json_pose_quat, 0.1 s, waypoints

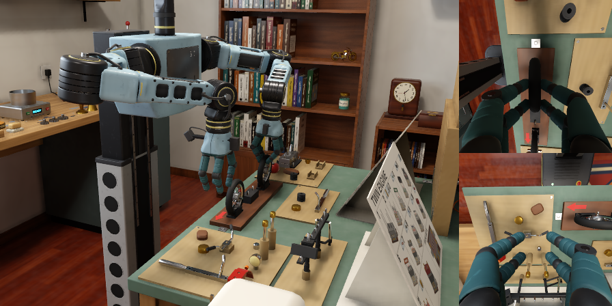R 357 -286 967, 0 0 -100, 1 100 0, 32, tips 19 -24 131, 19 24 131, -19 24 131, -19 -24 131. L 344 115 917, -6 0 -100, 100 -1 -6, 11, tips 19 12 130, 19 -15 131, -19 -14 130, -19 13 130. Base. Camera 803 -1242 1370, -38 88 -29, 91 40 2
{"right": {"position": [0.357, -0.286, 0.967], "rotation": [0.001, 0.003, 1.000, -0.001], "gripper": 0.032, "thumb": [0.019, -0.024, 0.131], "index": [0.019, 0.024, 0.131], "middle": [-0.019, 0.024, 0.131], "ring": [-0.019, -0.024, 0.131]}, "left": {"position": [0.344, 0.115, 0.917], "rotation": [0.021, -0.711, -0.703, 0.024], "gripper": 0.011, "thumb": [0.019, 0.012, 0.130], "index": [0.019, -0.015, 0.131], "middle": [-0.019, -0.014, 0.130], "ring": [-0.019, 0.013, 0.130]}, "base": [0.000, 0.000, 0.000]}

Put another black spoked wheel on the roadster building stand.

{"right": {"rotation": [0.003, 0.002, 1.000, 0.001], "gripper": 0.033}, "left": {"position": [0.340, 0.114, 0.912], "rotation": [0.006, -0.711, -0.703, 0.011], "gripper": 0.000, "thumb": [0.019, -0.014, 0.114], "index": [0.019, 0.025, 0.103], "middle": [-0.019, 0.024, 0.104], "ring": [-0.019, -0.023, 0.105]}}
